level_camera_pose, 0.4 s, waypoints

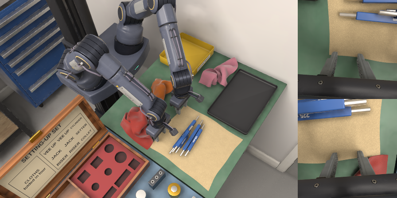R -63 1077 522, 0 100 0, -63 0 -78, 40. L 40 1059 645, 0 100 0, -62 0 -78, 40. Camera 1091, -9 83 55, 99 10 0
R484769381500600500437500422040 L510765411500600500438500422040

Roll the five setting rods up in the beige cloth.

R484770381500600500437500422035
